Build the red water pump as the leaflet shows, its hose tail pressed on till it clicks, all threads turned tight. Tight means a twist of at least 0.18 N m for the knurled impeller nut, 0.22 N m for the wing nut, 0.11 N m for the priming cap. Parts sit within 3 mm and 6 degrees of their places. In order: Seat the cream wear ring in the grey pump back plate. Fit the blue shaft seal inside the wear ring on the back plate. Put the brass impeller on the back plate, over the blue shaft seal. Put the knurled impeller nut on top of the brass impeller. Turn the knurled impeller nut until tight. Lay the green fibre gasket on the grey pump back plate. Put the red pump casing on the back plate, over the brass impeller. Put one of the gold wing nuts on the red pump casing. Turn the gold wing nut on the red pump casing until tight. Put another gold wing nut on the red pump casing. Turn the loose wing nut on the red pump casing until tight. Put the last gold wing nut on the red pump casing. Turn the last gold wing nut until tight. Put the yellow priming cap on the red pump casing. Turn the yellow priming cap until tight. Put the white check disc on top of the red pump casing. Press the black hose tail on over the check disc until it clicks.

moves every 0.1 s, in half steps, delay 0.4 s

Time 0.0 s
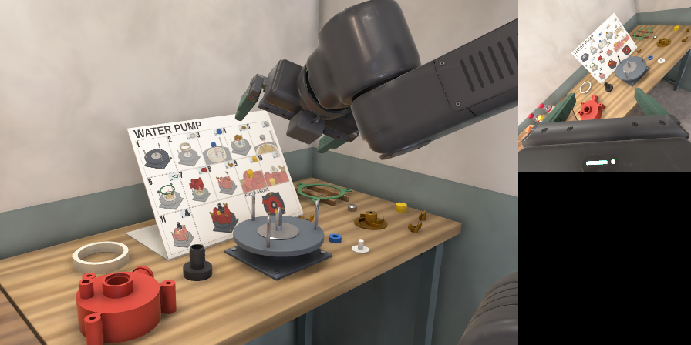C516 R511536417471549582592537510110e592466321

hold
B501496500
B504487500
B509474500
R500502507 B513461500
B516451500
B518444500
B519441501
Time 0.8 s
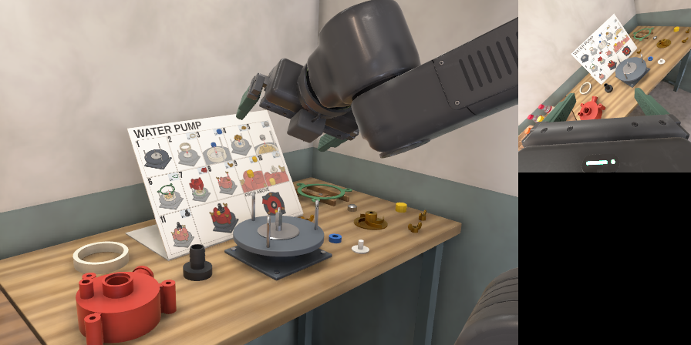C516 R512536420471548583592537510110e592466323

B519440501
B518443500
B517448500
B514457500
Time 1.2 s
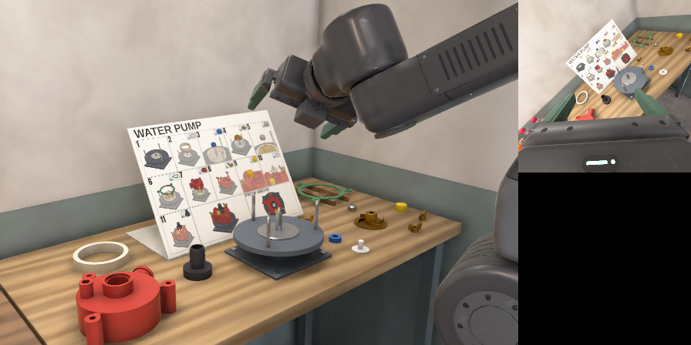C516 R515536443471548583592537510110e595466343

B511467500
B507480500
hold
hold
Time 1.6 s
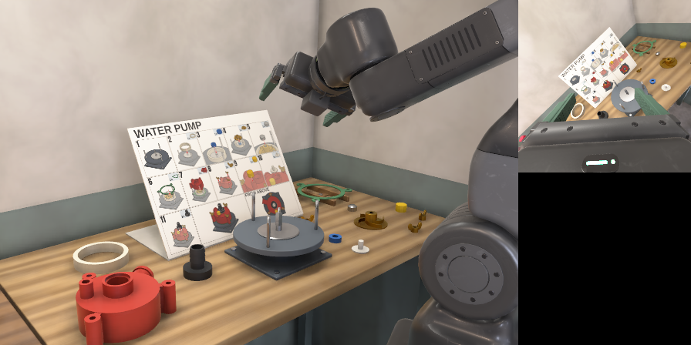C516 R519536468471549582592538510110e600466369

hold
hold
hold
hold
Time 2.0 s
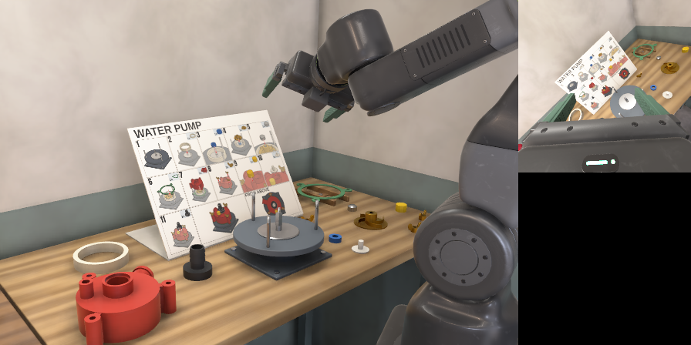C516 R520536476471549582592538510110e601466379

hold
R480512502499498498460
R458526503497496495460
R429544507495494489460
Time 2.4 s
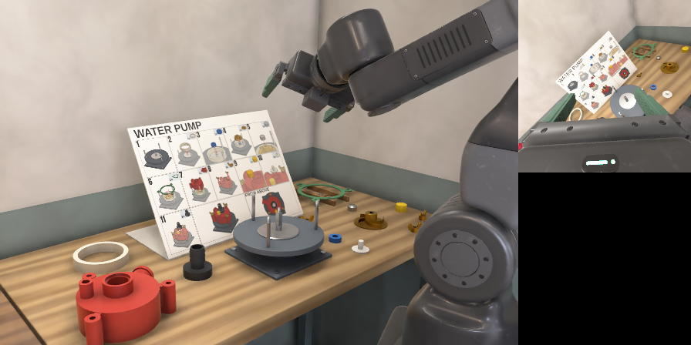C516 R520536475471549582592538510110e601466378

R408558509492490486500
R397566510491488484460
R395566508490486483466
R396564505490486483500
R399564506490484483500
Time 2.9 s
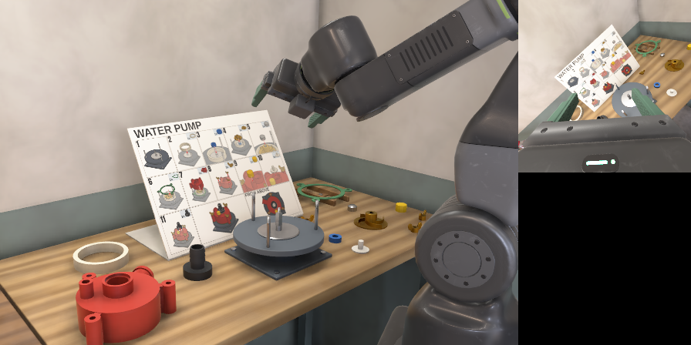C516 R512541476471551581593534512088e592463386

R399564506488482484500
R399564506488482484500
R399562506488482484500
R399562506488482484500
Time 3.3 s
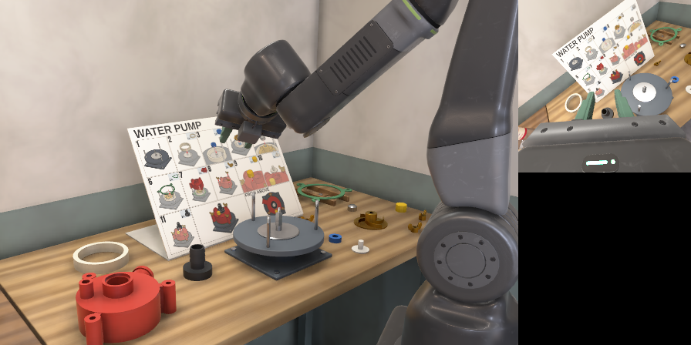C516 R490555478471561574596523519036e567460402

R399562506490480485500
R399562506490480485500
R400562507490480485500
R400562505491482487500
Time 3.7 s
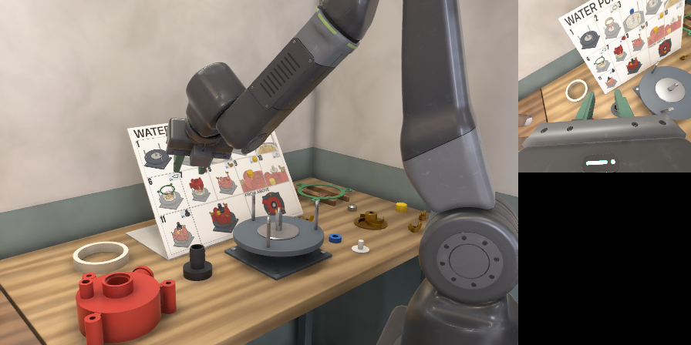C516 R468570479471570565595513529036e543465412

R400562505490482490500
R401560506490482490500
R407556507491482491500
R415550504493486493500
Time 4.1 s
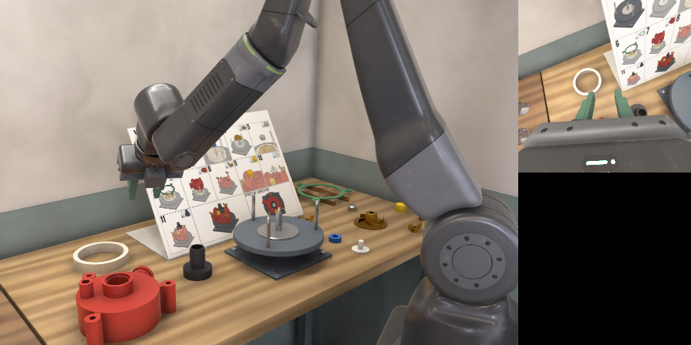C516 R446583481471579555591505542036e521475418

R438536502497490495500
R462522502499494498500
R484510502500496500500
hold
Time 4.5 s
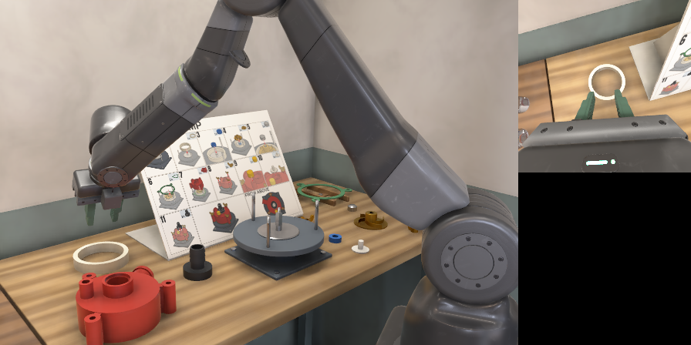C516 R424597482471584545585501553036e503489422

hold
hold
hold
hold
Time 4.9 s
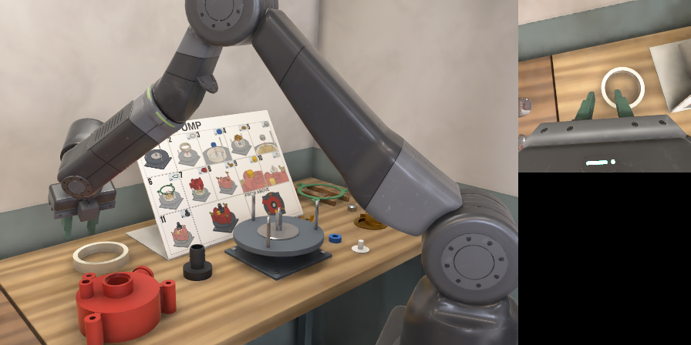C516 R414603483471586542582500557036e495496424

R503496500
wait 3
R493520507
R484544519
R481560521
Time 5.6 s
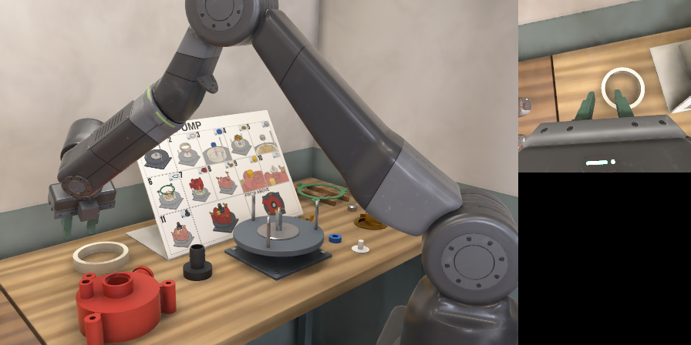C516 R414603483471586542582500558036e495496424

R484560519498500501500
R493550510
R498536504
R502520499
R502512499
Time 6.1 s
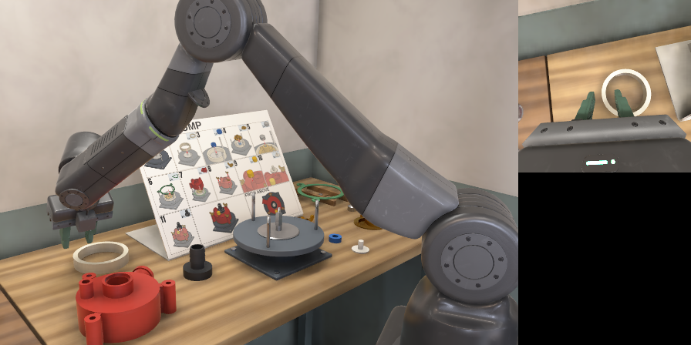C516 R411611486471586542582500557036e491503426

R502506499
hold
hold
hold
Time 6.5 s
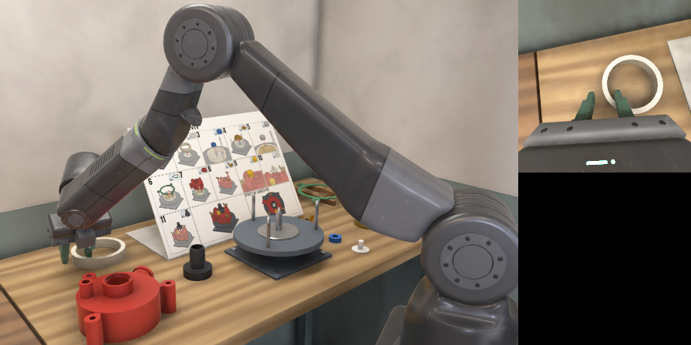C516 R410619487471586541582500557036e487508429

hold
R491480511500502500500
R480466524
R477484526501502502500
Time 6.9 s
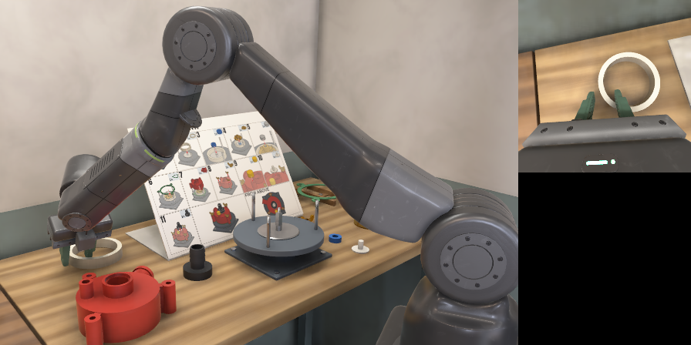C516 R410620488471586541582500557036e487509429

R483516522
R491524511
R498526504
hold
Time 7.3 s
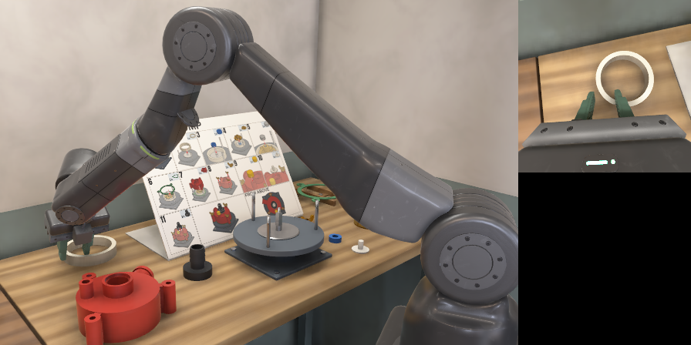C516 R408617490471586542582500557036e487509429

hold
R494502509
R483484517
R462482537500502503500
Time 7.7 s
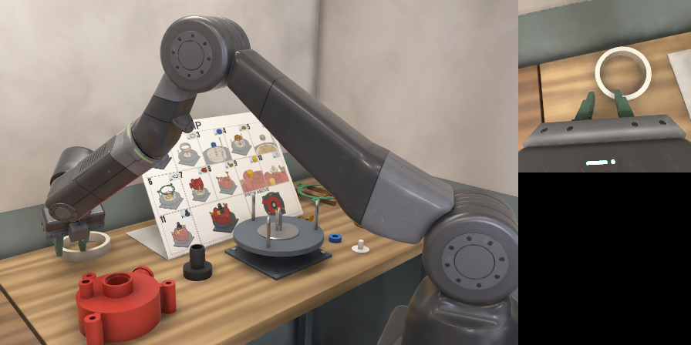C516 R405617492471585543583499556036e485512430

R450490547
R464512535
R488526514
R500520500
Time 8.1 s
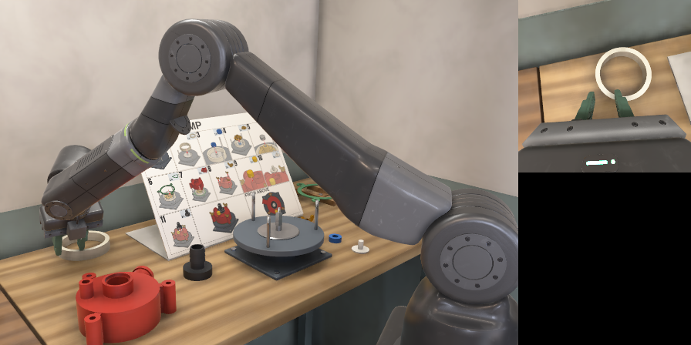C516 R403617495472586543583499556036e485513431

R502512499
R502504499
hold
hold
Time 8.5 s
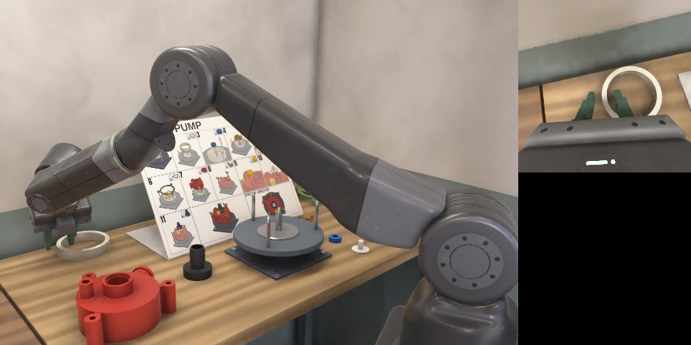C516 R396619501472586543583500556036e481522434

hold
hold
R502498499501500502464
hold
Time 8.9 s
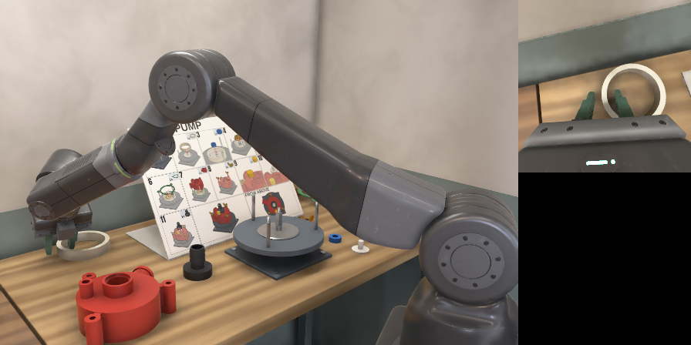C516 R396620501471586543583500556036e480523435

R502498499500500500500
hold
hold
hold
hold
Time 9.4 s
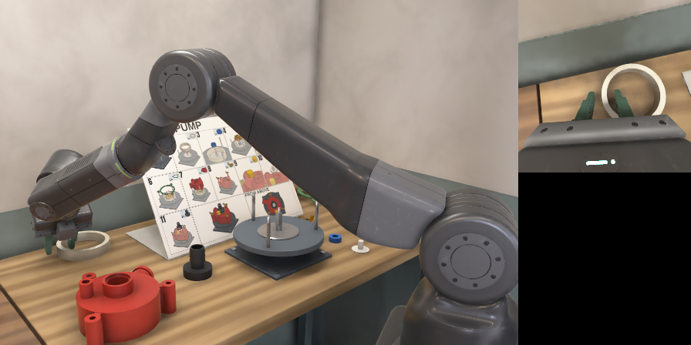C516 R396620501471585544583500556036e480523435

hold
R503492500
R503480500
R502454499500502500500
R502422499500506500500
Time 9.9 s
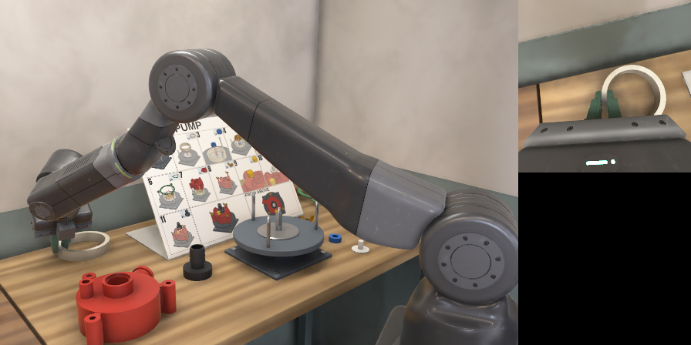C516 R396620501471585543583500556009e480523435

R503396500500510500500
R503384500500512500500
R507380500500514500500
R515380497500514500500
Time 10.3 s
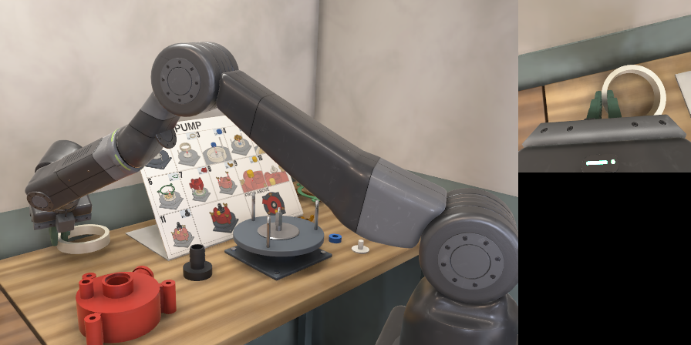C516 R396614501471585543584500555009e482521434

R528384495502514499500
R546390492502516499500
R568402489500516500500
R587420485500516500500
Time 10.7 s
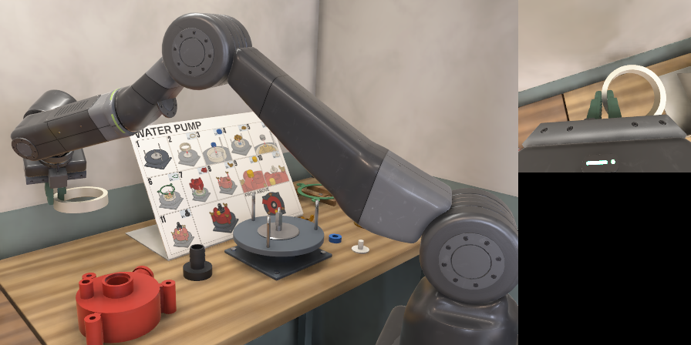C516 R397590501475585546589501547009e486511431

R602442482500516500500
R611464480499516498500
R618480480499518498500
R621492480499518498500
